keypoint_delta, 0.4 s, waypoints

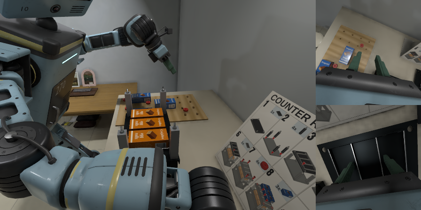R 116 454 160, 21 98 2, 9 0 -100, 86. L 55 221 728, 54 82 15, 27 0 -96, 41. Base. Camera 1307, -1 48 88, 100 2 0

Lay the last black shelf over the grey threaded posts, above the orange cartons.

R500500500503500461496500539 L500500500500500501500500501
